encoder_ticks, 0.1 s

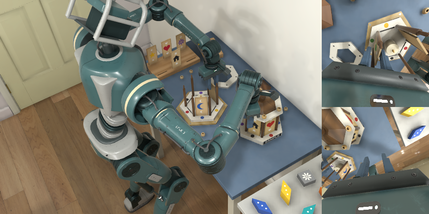R joints 108 89 -94 118 -83 102 -126, 340 -412 242, 0 0 -100, -42 -91 0, 36. L joints 96 -3 -107 80 -81 74 -13, 423 -86 116, -1 0 -100, -100 7 1, 26. Torso joints 405. Base. Camera -323 -1111 1413, 28 61 -74, 84 -53 -12
3275,3060,975,3388,1099,3206,617,36,3137,2019,827,2961,1130,2886,1897,26,405,0,0,2048

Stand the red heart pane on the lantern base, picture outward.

3275,3060,975,3388,1099,3206,617,36,3161,2027,847,2970,1148,2909,1895,26,405,0,0,2048
